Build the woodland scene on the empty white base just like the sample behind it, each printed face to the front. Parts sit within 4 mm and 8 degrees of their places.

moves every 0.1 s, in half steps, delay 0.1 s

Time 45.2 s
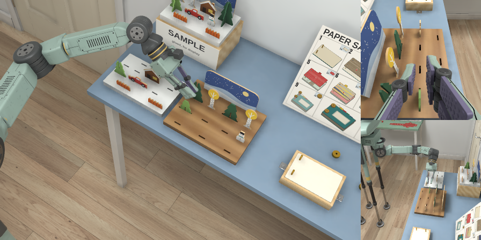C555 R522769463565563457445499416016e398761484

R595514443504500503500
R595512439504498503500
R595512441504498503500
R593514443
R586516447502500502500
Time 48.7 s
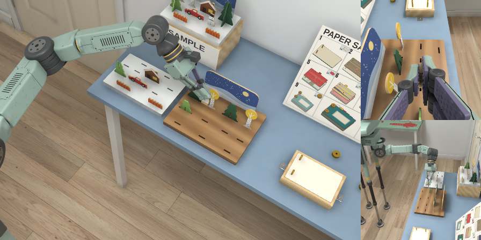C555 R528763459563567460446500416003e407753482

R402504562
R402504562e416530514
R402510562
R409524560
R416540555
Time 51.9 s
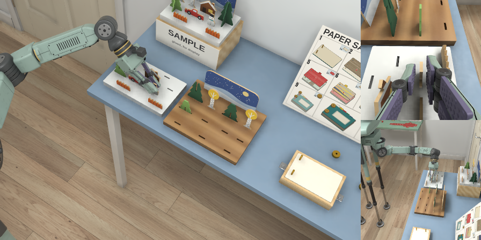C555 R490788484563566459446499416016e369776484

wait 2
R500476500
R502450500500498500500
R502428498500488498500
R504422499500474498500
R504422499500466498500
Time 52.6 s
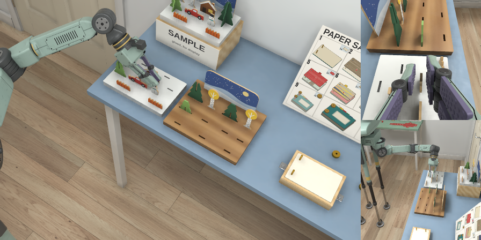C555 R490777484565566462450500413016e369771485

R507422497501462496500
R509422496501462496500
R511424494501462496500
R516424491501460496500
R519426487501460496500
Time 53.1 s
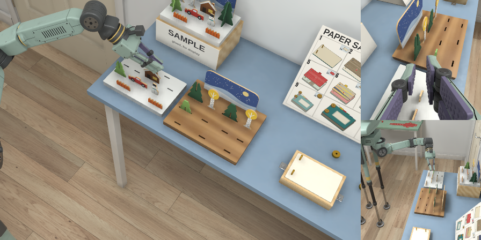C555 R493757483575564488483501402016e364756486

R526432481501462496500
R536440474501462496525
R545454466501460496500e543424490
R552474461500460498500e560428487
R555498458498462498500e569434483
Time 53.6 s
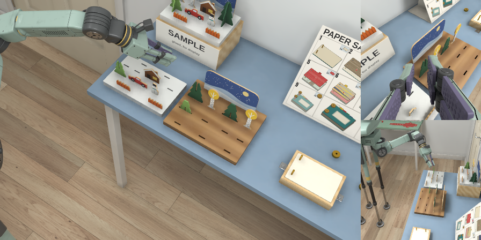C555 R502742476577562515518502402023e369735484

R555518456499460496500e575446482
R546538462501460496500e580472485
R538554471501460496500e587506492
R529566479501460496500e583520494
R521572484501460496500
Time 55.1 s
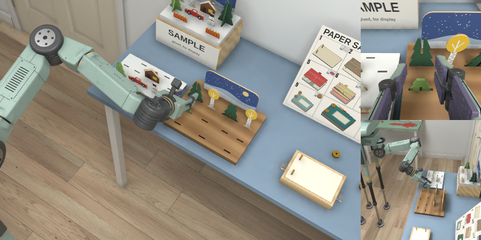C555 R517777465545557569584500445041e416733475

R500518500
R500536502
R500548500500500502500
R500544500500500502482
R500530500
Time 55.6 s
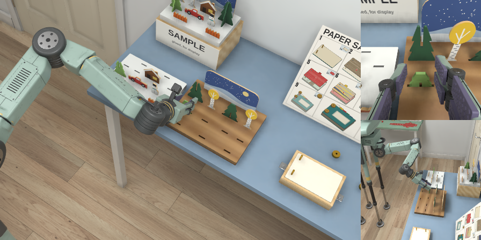C555 R517783465545558568584500445041e416736475

R500516502
hold
hold
hold
R500484498498500500494
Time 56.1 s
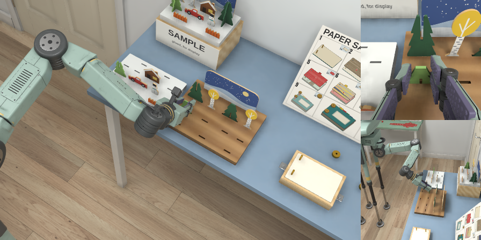C555 R517787465545558568584500445028e417739475

R498464498498502498500
R498438500500514498500
R498422502500526500500
R495406505500534500500e425452518
R488400508500538500500
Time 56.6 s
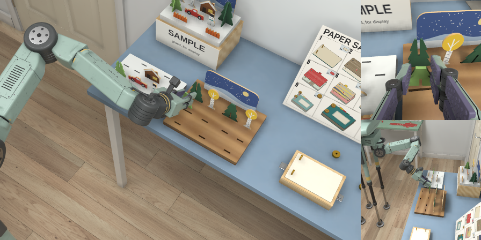C555 R516773465553558562576500435028e411734477

R481402513500540500500
R474406519500540498500
R462410527500540498500
R450418535500540500500
R441432543500538500500
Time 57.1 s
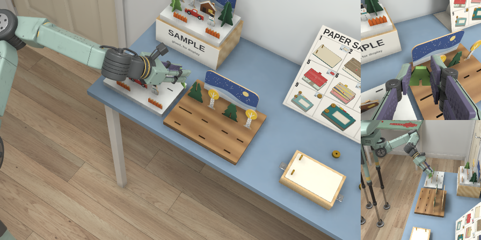C555 R510751469570557542552500414028e386726482

R433444550500538500500
R427462553498538500500
R421472558500540500500
R417486561500540500500
R417496561500540500500
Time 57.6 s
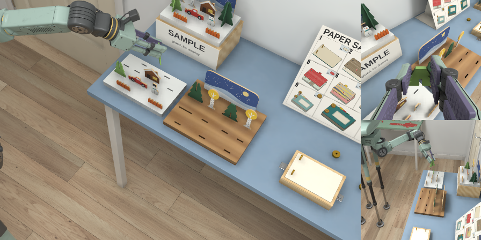C555 R490737483581557513516500401028e360736484

R420506558500540500500e465584501
R420514558500540502500
R420532556500540502500
R427548549500540502500
R439566543500540502500
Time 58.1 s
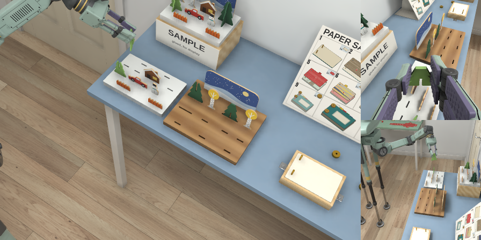C555 R471738496581556486484500401028e350756483

R448584535500540502500
R465596522499540504500
R482596511501536504500
R493578503501526504500
R498556500500514502500
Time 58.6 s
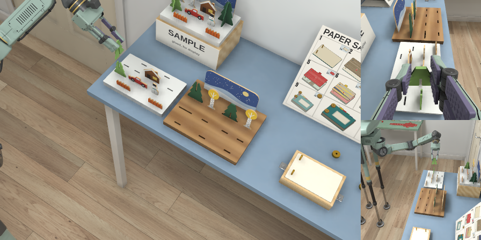C555 R459758504572556460451500413028e352770483

R500530498500506502500
R500514498
hold
hold
R500504502502502502500
R500508502503502505500
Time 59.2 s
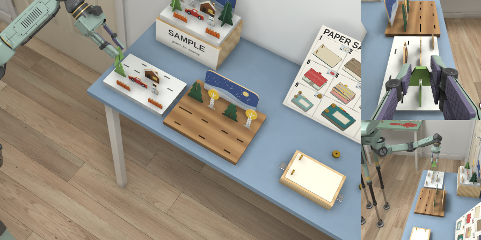C555 R458766504569557455445500416028e354774482

R500512500
R500518500
R500532500
R500544500
R500542500
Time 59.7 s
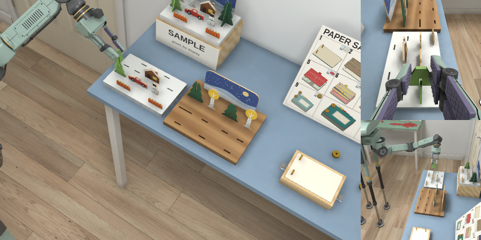C555 R458770504567559455445500417028e354775482

R498532500
R500530500500500502500
R500534500
R500532500
R500522500
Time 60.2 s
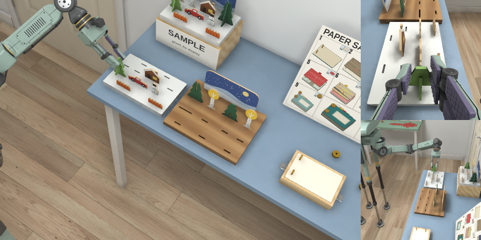C555 R458780504567559455445499417028e353780480

R500514500
R500510500
hold
hold
R500502500500500500513
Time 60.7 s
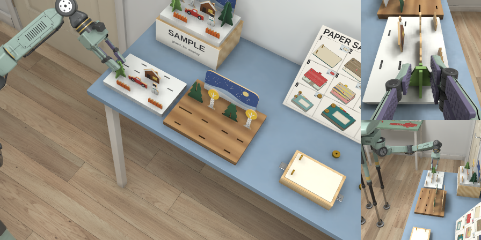C555 R458783504567559455445499417028e353782479

hold
hold
hold
hold
hold
R500482500
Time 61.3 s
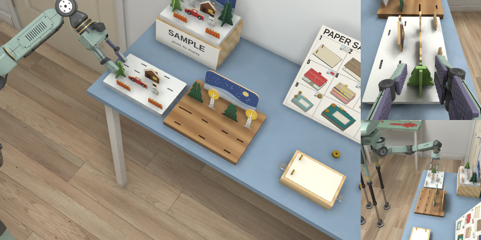C555 R458783504567559455445499417041e353782479

R504460499
R515436495
R531424490500500498500
R555428480
R577446470498500498500
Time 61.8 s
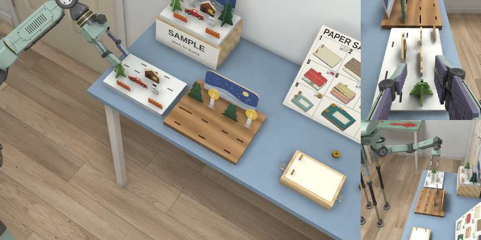C555 R461772503567559455445499417041e355776482

R595470463
R601488463498498498475
R601498463499498496500
R601500463
R603502463
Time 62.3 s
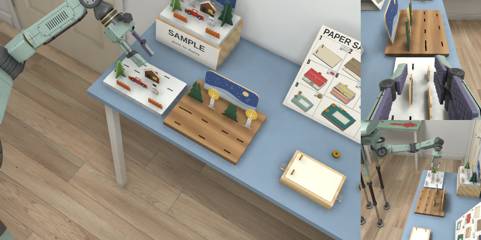C555 R485764494568557454445499417037e371769486

R603502463498498498500
R603502461
R599504464499498496500
R597504464
R588506468
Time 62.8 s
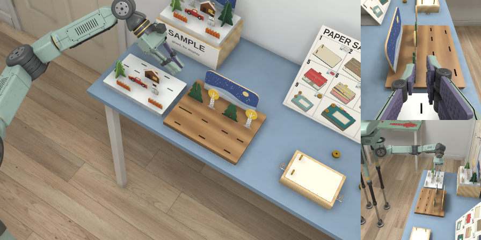C555 R511764484569555454445499417016e391766485

R564514476
R535522488500498498500
R515518497
hold
hold
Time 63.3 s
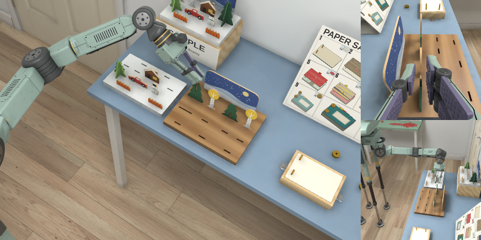C555 R526768479570554454446500416016e401766483

hold
R498506502
R498514500
R498530500500502500500
R500542500
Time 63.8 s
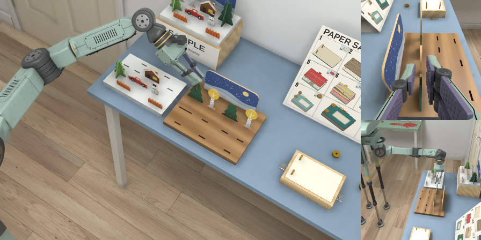C555 R525770479570554454446500416016e401767483

R500548502
R500542500500500500484
R498528500
R500514500
R500504500
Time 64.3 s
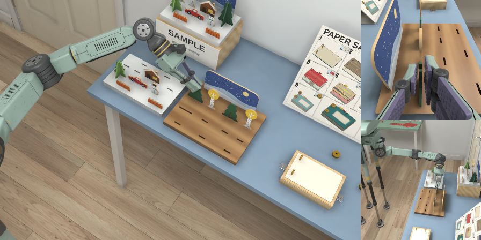C555 R525779479570554454445500416006e400773482

hold
hold
hold
R502486498
R500468500502498500500
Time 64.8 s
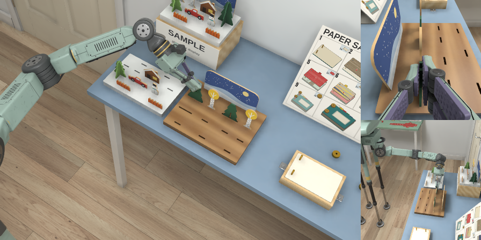C555 R525779479570554454445500416003e400773482

R485446505
R465438514
R433452528498502500500
R411472538
R411502538
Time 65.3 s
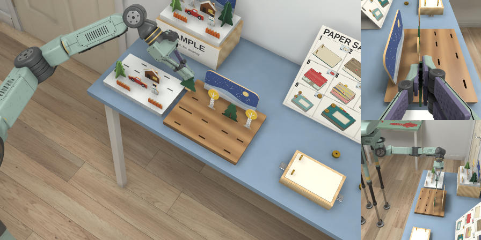C555 R516767483570555455446500416003e395767484

R432524527
R462540515
R482542507
R498528502
R500512500500500500500
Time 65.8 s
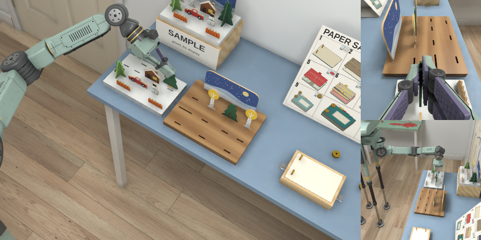C555 R503774488570554454445500416003e382773485

hold
R500500500
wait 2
R500504500
R500508500498500500500
R500510500
R500510500
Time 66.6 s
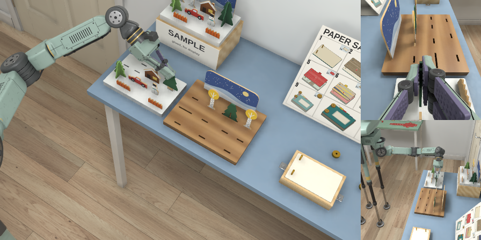C555 R503776488570554454445500416003e382775484

R500514500e502514498
R500516500
R502514500
R500508500
hold
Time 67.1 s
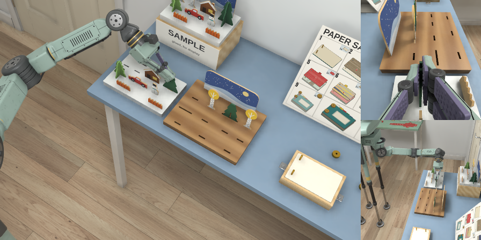C555 R503779488570553453445499416003e382778484

R500504500
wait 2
R500504500500500502510
hold
R500502500500500500500
hold
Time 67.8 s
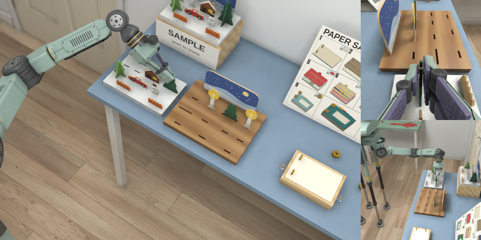C555 R503780488570554453445499416010e382778484

R500500500
hold
hold
hold
R500474500
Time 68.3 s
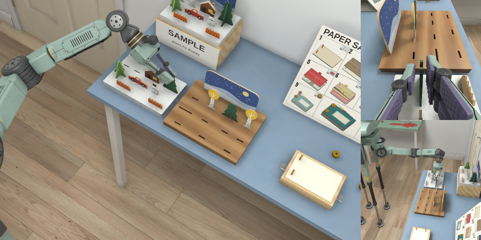C555 R503780488570554453445499416016e382778484

R500448500500498500500
R502422498500486500500
R507414497500474500500
R511408494500466500500
R516408493500464500500
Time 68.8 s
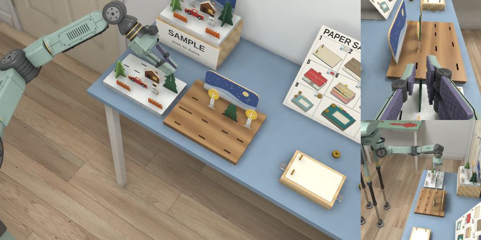C555 R504768488573554458451499413016e381770486

R525410487500462500500
R532414484500460500500
R541422475500460500500
R551430469500460500500
R562446463500462500500e541420488
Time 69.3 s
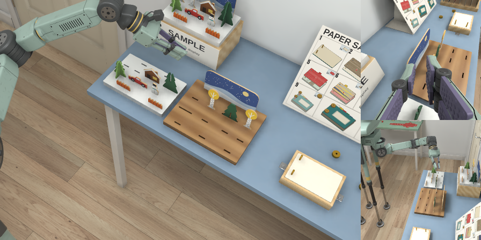C555 R510745485582555485483499402016e380750487

R569460458500460500531
R574478455500460500500
R577490452500460500500
R577506452500462500500
R577518452500460500500
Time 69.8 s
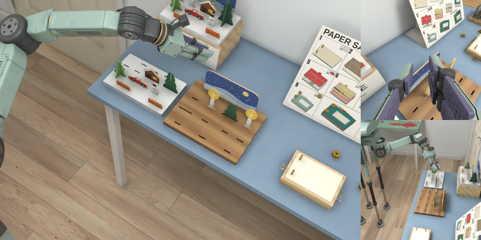C555 R529734473582555517521499402027e395729481

R574532457500460500500
R569544460500460500500
R557560466500460500500
R549574469500460502500
R537584477500460502500
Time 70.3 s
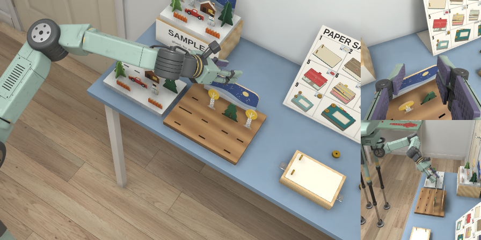C555 R547743462571555544553499415047e421723468

R525588485500460502500
R516590489500462500500
R509586494500464500500
R503568496500472502500
R500550498500482502500
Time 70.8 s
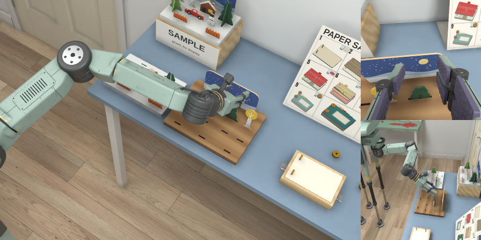C555 R554764458551556565579499439047e440731455

R500526500
R500508502500498500500
hold
hold
R500508498500500500500
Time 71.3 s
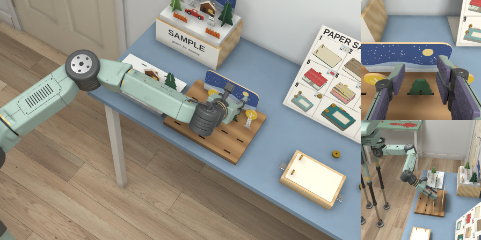C555 R554771458545556569584500445047e444734453

R500516498
R500532500
R500544500
R500546502
R500544500500500500482
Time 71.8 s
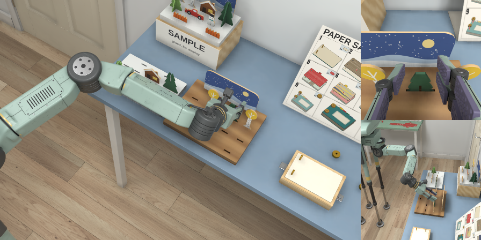C555 R554777458545556569584500445047e444737453

R500530500
R500514500
R500504500
hold
hold
